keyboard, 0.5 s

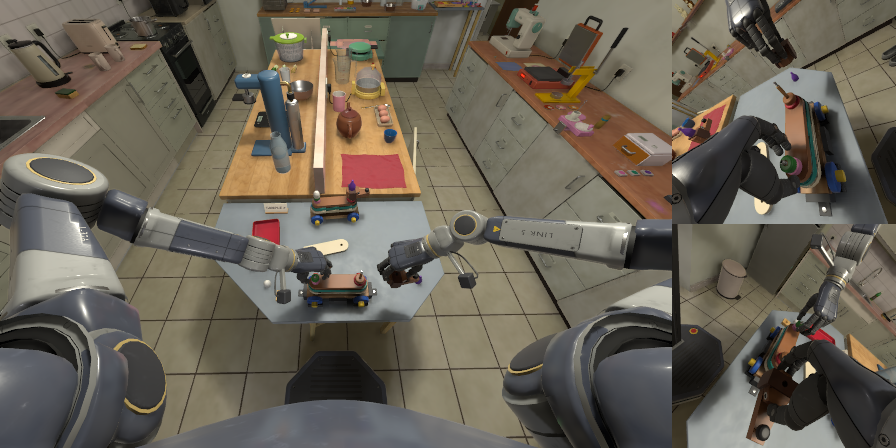R 172 596 248, 0 100 0, -100 0 -3, 45, tips 15 16 124, 24 76 125, 6 76 125, -10 42 56, -22 42 51. L -63 645 261, 0 100 0, -93 0 -37, 36, tips 15 -21 124, 24 -72 125, 6 -72 125, -10 -40 66, -22 -39 59. Base. Head 0 54. Camera 788, 0 82 58, 100 0 0

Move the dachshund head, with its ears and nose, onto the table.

R> d25 f110 s4 e1 x15 L> f1 w1
